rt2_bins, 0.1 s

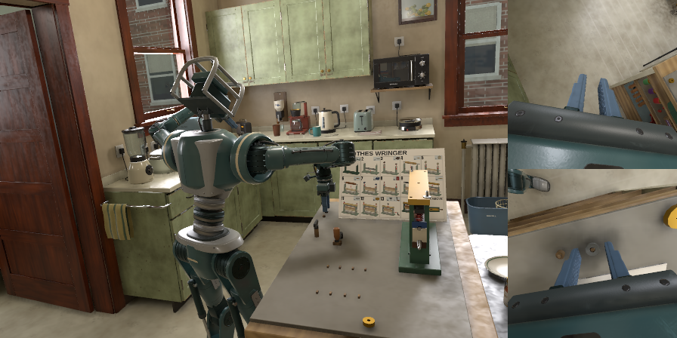R 483 -201 37, 0 0 -100, 92 38 0, 38. L 531 392 386, 63 -16 -76, -25 -97 0, 20. Base. Camera -951 -1201 655, 69 69 -23, 69 -72 -10

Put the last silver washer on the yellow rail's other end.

0 128 128 126 128 128 128 166 128 128 128 128 128 128 209 128 128 128
